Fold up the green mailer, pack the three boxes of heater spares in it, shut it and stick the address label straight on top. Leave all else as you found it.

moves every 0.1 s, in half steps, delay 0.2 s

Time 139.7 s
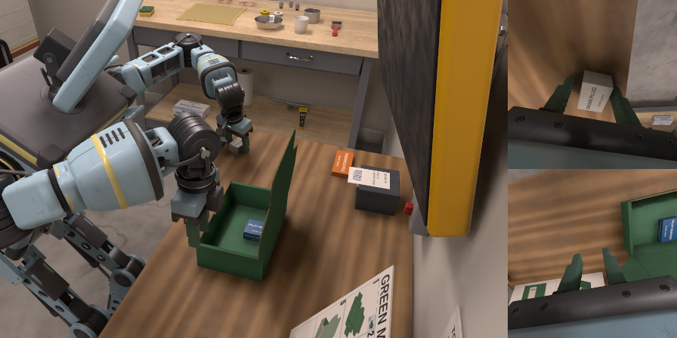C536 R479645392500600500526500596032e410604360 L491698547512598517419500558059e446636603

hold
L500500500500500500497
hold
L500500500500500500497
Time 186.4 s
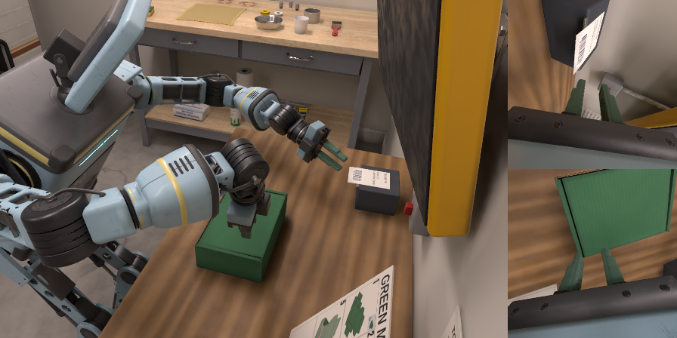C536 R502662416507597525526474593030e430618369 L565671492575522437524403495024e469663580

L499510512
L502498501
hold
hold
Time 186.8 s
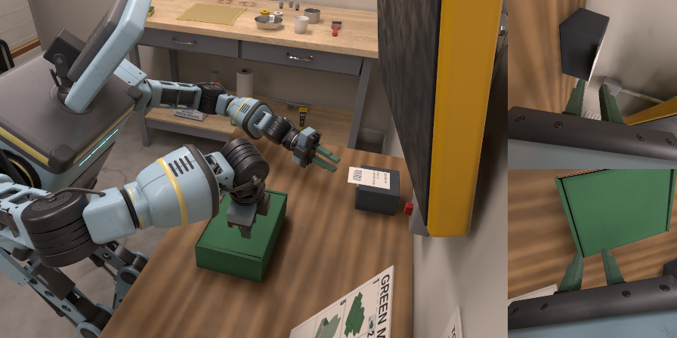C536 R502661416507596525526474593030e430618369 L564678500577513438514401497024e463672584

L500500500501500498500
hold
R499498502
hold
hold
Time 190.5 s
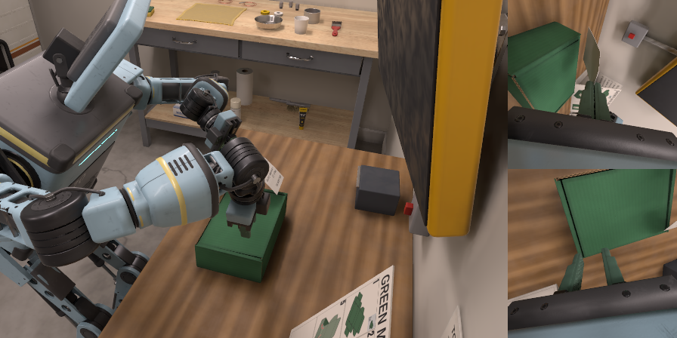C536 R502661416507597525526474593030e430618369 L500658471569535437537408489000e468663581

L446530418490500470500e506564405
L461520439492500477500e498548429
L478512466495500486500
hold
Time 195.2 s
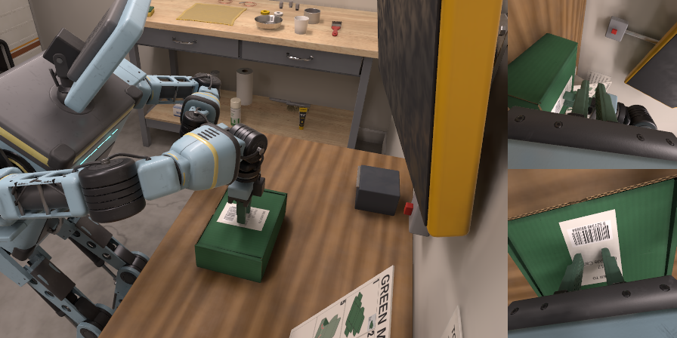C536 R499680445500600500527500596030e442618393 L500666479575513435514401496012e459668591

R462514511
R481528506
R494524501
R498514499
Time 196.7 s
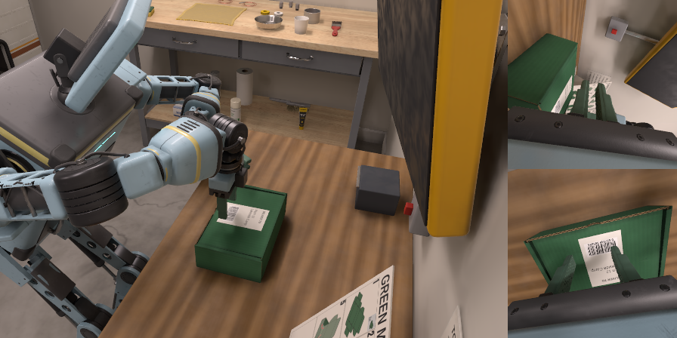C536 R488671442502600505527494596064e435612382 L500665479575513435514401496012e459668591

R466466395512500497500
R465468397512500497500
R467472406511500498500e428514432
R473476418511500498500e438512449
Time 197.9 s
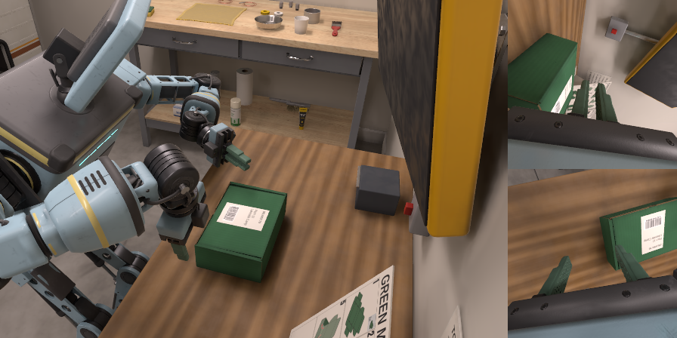C536 R474655400507597525526474593070e404616348 L500665479575513435514401496012e459668591

L526462596500500500540
L525464591500500500539
L520472570
L514480548
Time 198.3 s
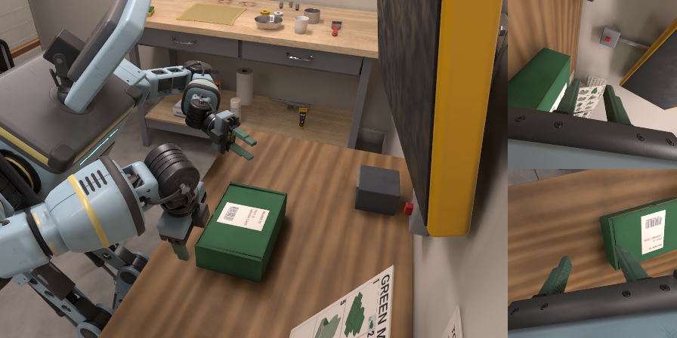C536 R474655400507597525526474593070e405616348 L504660492575512435513401496045e449659603

L508490526
hold
L500500500
hold
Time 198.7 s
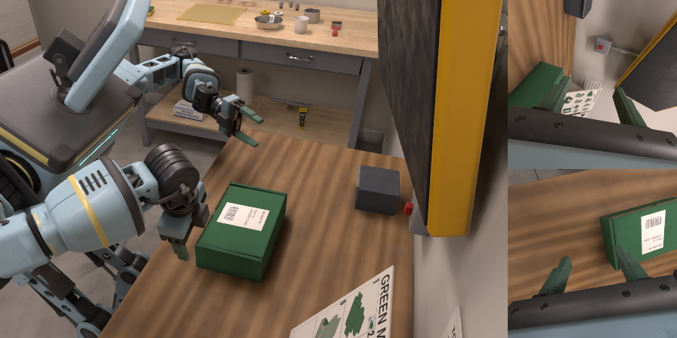C536 R474655400507597525526474593070e405616348 L507656504575513435514401496070e438651611

hold
hold
hold
hold
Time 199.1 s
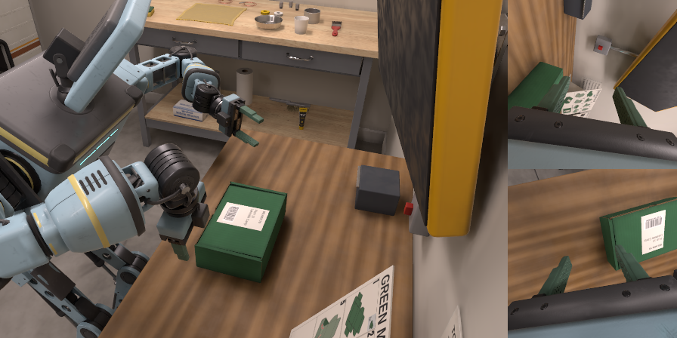C536 R474655400507597525527474593070e405616348 L507655504575512435513401497070e438651611

hold
hold
hold
hold
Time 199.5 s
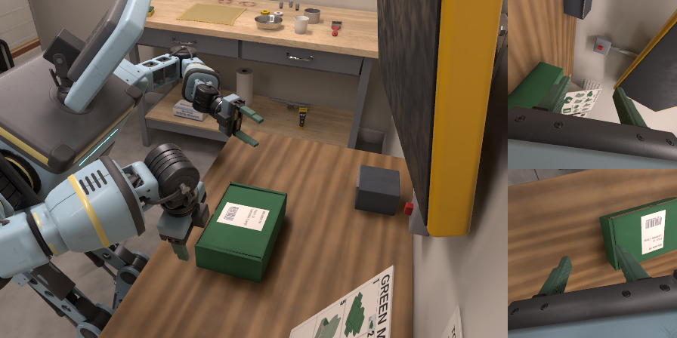C536 R474655400507597525526474593070e405616348 L507656504575512435513401497070e438651611

done
